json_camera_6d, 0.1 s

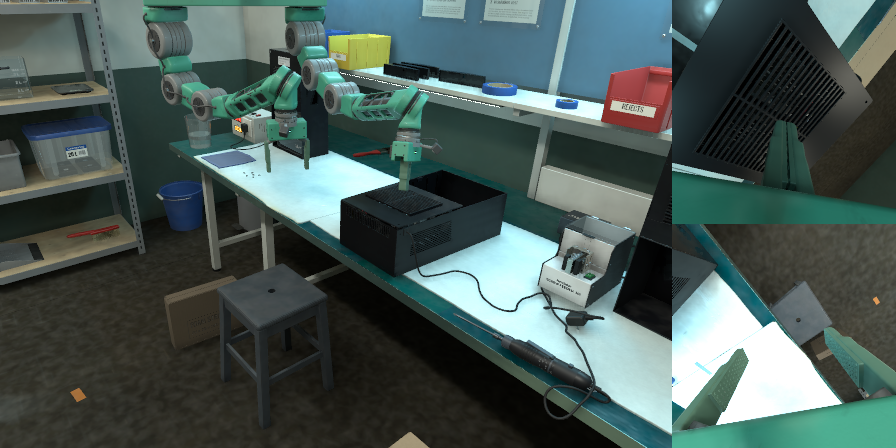R -145 -174 1463, -1 90 44, -96 10 -24, 104. L 187 -87 1352, -7 98 17, -47 12 -87, 0. Base. Camera 1454, 1 -90 -44
{"right": {"position": [-0.145, -0.174, 1.463], "rotation": [0.263, 0.425, -0.866, -0.965, 0.105, -0.241], "gripper": 0.104}, "left": {"position": [0.187, -0.087, 1.352], "rotation": [0.880, 0.139, -0.454, -0.470, 0.119, -0.875], "gripper": 0.000}, "base": [0.000, 0.000, 0.000]}

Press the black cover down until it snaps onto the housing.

{"right": {"position": [-0.145, -0.174, 1.463], "rotation": [0.263, 0.426, -0.866, -0.965, 0.106, -0.241], "gripper": 0.104}, "left": {"position": [0.182, -0.084, 1.350], "rotation": [0.880, 0.139, -0.454, -0.470, 0.116, -0.875], "gripper": 0.000}, "base": [0.000, 0.000, 0.000]}
